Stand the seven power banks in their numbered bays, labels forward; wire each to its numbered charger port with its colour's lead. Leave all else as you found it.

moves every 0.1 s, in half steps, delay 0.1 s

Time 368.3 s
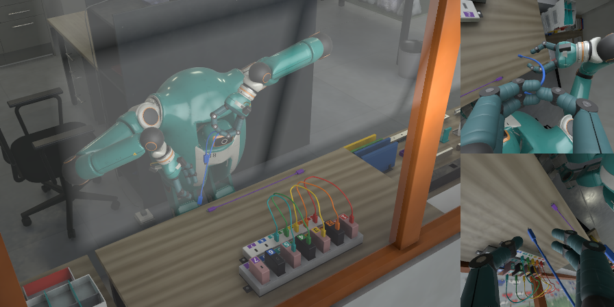C534 R461768596539591516513478597046t500468646i512531646m488531647e372748598 L486731617441571462426433490000t500507629i512497630m488497630e574688690

hold
hold
hold
hold
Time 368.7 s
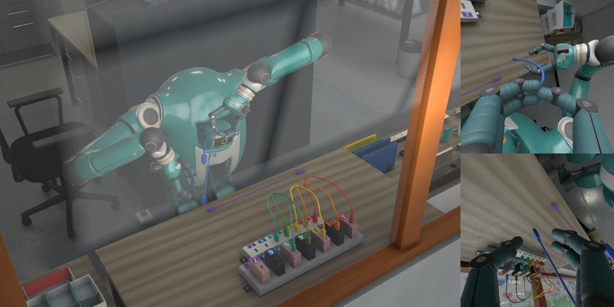C534 R461768596539591516513478597046t500468646i512531646m488531647e372748598 L485730616441571462427433490000t500507629i512497630m488498630e574688690

B501500500
B506496500
B516488500
B526480501
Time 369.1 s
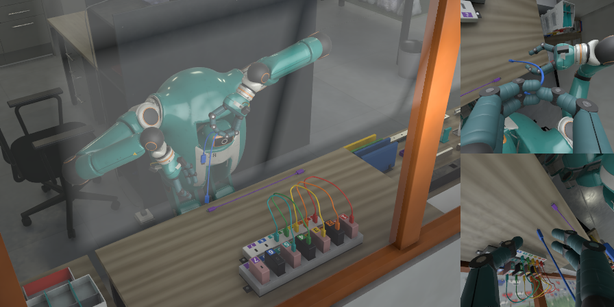C534 R461767595539591515513478597046t500468646i512531646m488531647e372748594 L485730615440570461427433490000t500507629i512497630m488498630e574688686

B533475501
B536473500
B531477500
B521484500
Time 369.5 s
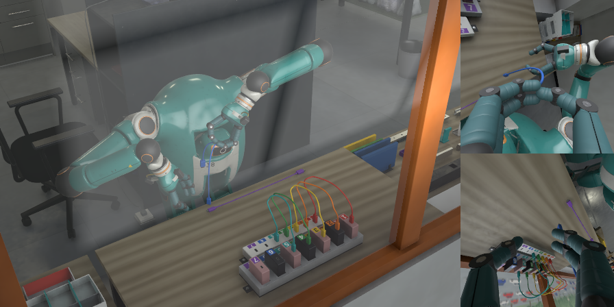C534 R460768578539591516513478597046t500468646i512531646m488531647e371748580 L484730598441571462427433490000t500507629i512497630m488498630e572688672

B510492500
hold
hold
hold
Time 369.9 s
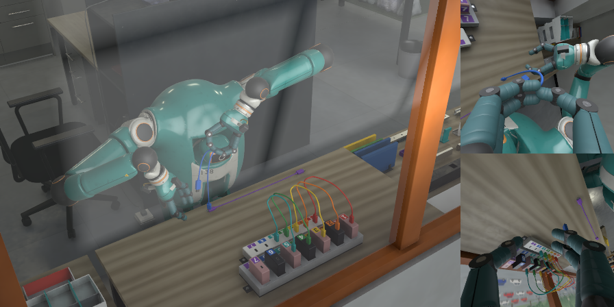C534 R459768571539591516513478597046t500468646i512531646m488531647e370748572 L483730591441571462427433490000t500507629i512497630m488498630e572688665

hold
hold
hold
hold
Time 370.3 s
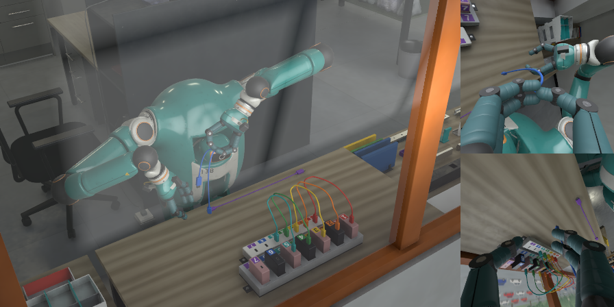C534 R459768571539591516513478597046t500468646i512531646m488531647e370748572 L483730591441571462427433490000t500507629i512497630m488498630e572688665

hold
hold
R504502497 L504500497
R509502496 L511500496
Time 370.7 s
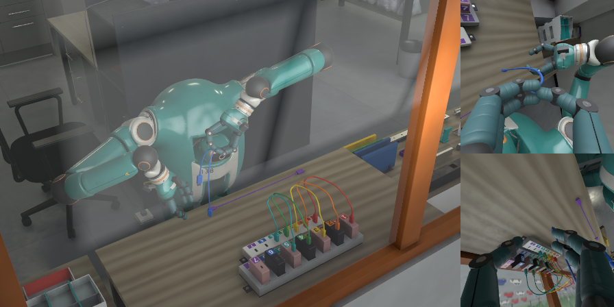C534 R459768571539591516513478597046t500468646i512531646m488531647e370748572 L483730591441571462427433490000t500507629i512497630m488498630e572688665

R519500494 L519500494
R527500491 L526500493
R530500490 L530500490
R530500490 L530498490
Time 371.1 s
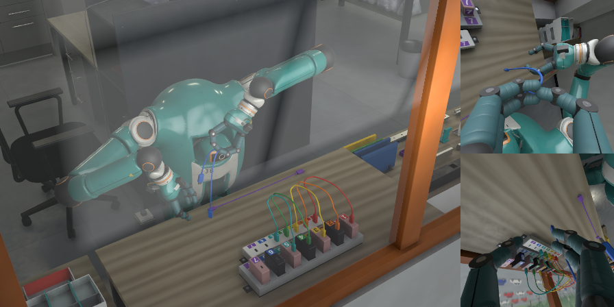C534 R463768570539591516513478597046t500468646i512531646m488531647e374749570 L487730590441571462427433490000t500507629i512497630m488498630e574689665

R531500491 L530498490
R530500493 L531500491
R529500492 L530498490
R527500491 L527500491
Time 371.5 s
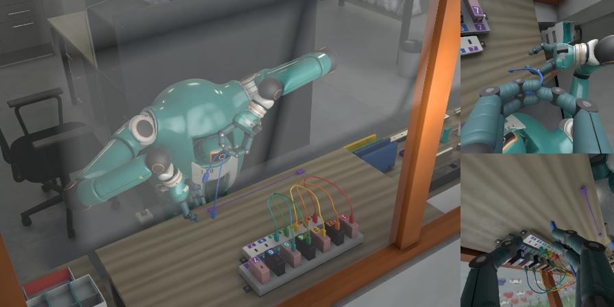C534 R469768568539591516513478597046t500468646i512531646m488531647e381750566 L494730588441571462427433490000t500507629i512497630m488498630e577692667

R519500494 L519500494
R512500495 L513500496
R505500498
hold
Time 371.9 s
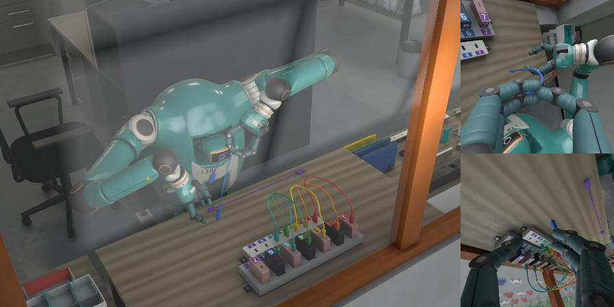C534 R474768566539591516513478597046t500468646i512531646m488531647e386751564 L498730586441571462427433490000t500507629i512497630m488498630e578694667

hold
hold
hold
hold
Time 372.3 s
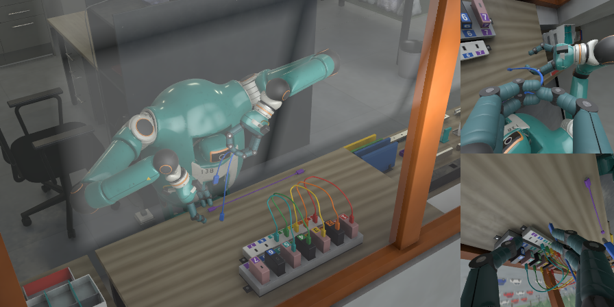C534 R474768566539591516513478597046t500468646i512531646m488531647e386751564 L498730586441571462427433490000t500507629i512497630m488498630e578694667

hold
hold
hold
hold
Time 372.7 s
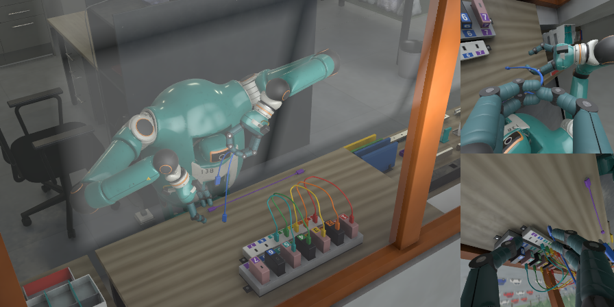C534 R474768566539591516513478597046t500468646i512531646m488531647e386751564 L498730586441571462427433490000t500507629i512497630m488498630e578694667

hold
hold
hold
hold
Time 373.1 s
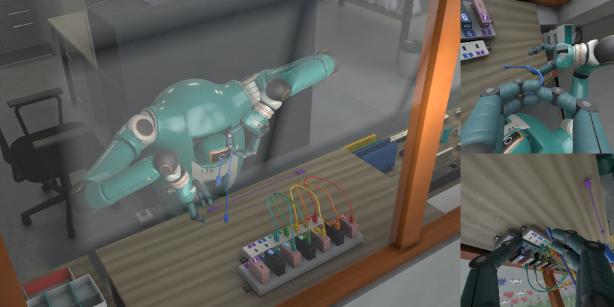C534 R474768566539591516513478597046t500468646i512531646m488531647e386751564 L498730586441571462427433490000t500507629i512497630m488498630e578694667

hold
hold
hold
hold
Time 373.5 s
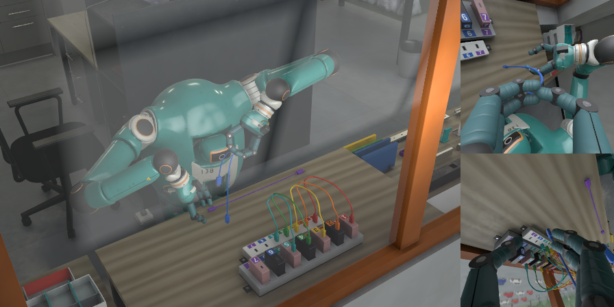C534 R474768566539591516513478597046t500468646i512531646m488531647e386751564 L498730586441571462427433490000t500507629i512497630m488498630e578694667

hold
hold
hold
hold
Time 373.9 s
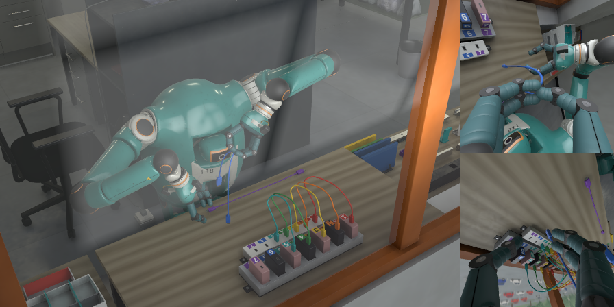C534 R474768566539591516513478597046t500468646i512531646m488531647e386751564 L498730586441571462427433490000t500507629i512497630m488498630e578694667

hold
hold
R503502504501502498500
R506506510501508498500
R512512517499516497500
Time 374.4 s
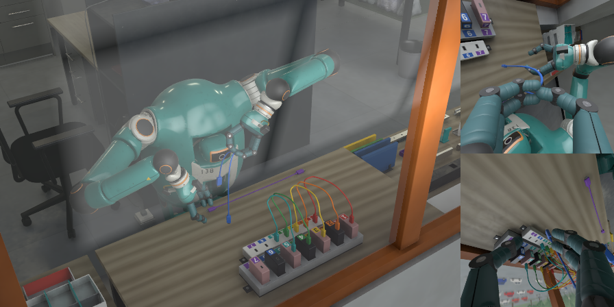C534 R475768567540590515514477596046t500468646i512531646m488531647e386751564 L498730586441571462427433490000t500507629i512497630m488498630e578694667

R515516523500524496500
R519520530503532495500
R521522533504534493500
R524524532504532493500
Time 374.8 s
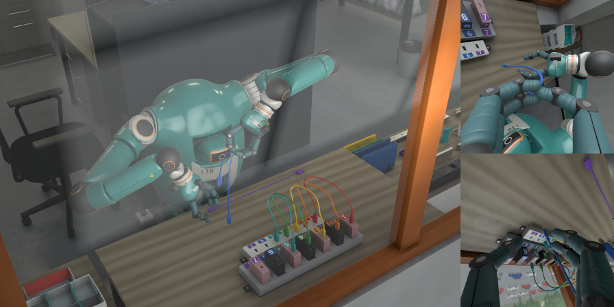C534 R478772572545589507532476592046t500468646i512531646m488531647e385753565 L498730586441571462427433490000t500507629i512497630m488498630e578694667

R528526530503530495500
R534526522500524496500
R538526513500516496500
R539526502501508498500
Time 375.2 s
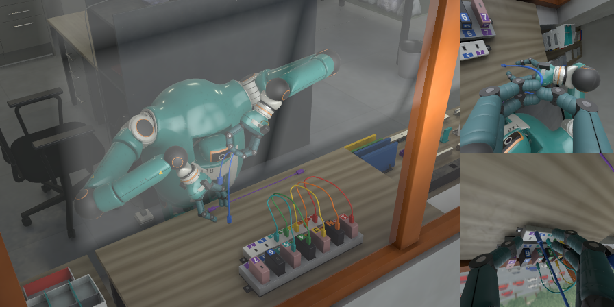C534 R486779578550587498550473582046t500468646i512531646m488531647e390758564 L498730586441571462427433490000t500507629i512497630m488498630e578694667

R536524496
R527518496
R516510499
R507504499
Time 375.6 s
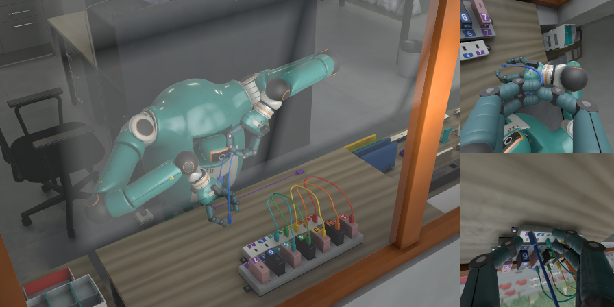C534 R492783577549587498551473582046t500468646i512531646m488531647e396761563 L498730586441571462427433490000t500507629i512497630m488498630e578694667

hold
hold
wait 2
R502500496t500509500i500492500m500491500
R504498493500502500500t500512500i500488500m500488500
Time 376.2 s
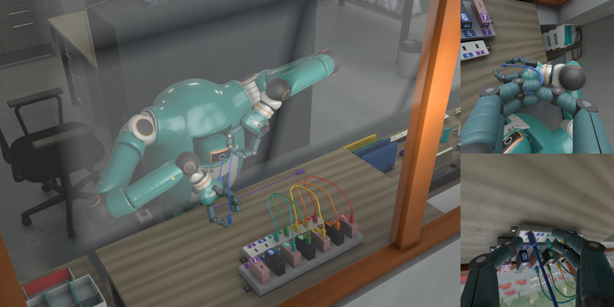C534 R493783577550587498551473582046t500468646i512531646m488531647e397761563 L498730586441571462427433490000t500507629i512497630m488498630e578694667

R505498491t500511500i500488500m500489500
R504500493t500510497i500492498m500492498
R503500495498500499500t500503500i500498500m500497500
Rt500509497i500494498m500493498
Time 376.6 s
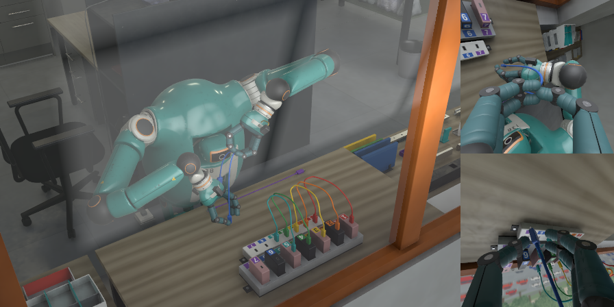C534 R493783576549587497551473581022t500480645i512519646m488519647e397761562 L498730586441571462427433490000t500507629i512497630m488498630e578694667

R500500500t500518493i500486496m500486495
Rt500502500i500498500m500498500
Rt500510496i500491497m500491497
Rt500520489i500482492m500484493
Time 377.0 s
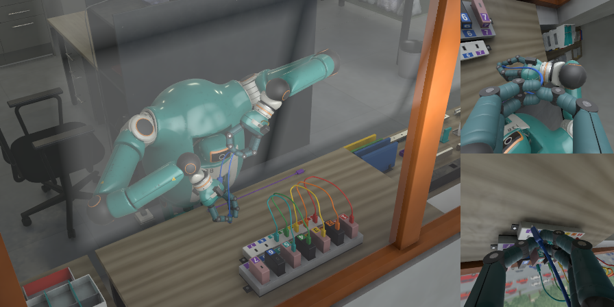C534 R494783575550587497551474582002t500492641i512512644m488510643e397761562 L498730586441571462427433490000t500507629i512497630m488498630e578694667

Rt500531479i500473486m500474486
Ri500473486
Rt500526481i500472485m500482490
Rt500525482i500471485m500484491
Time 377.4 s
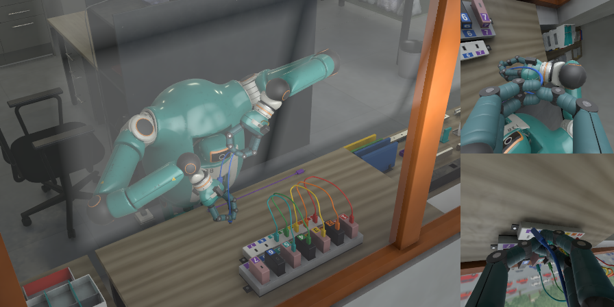C534 R494783575550587497551474582000t500497640i512513645m488500640e397761562 L498730586441571462427433490000t500507629i512497630m488498630e578694667

hold
Rm500484491
L501500498
R503498495500504500500 L504500496
R506498488503506499500 L509500491500498500500
R512498477505512498500 L515502483500494500500
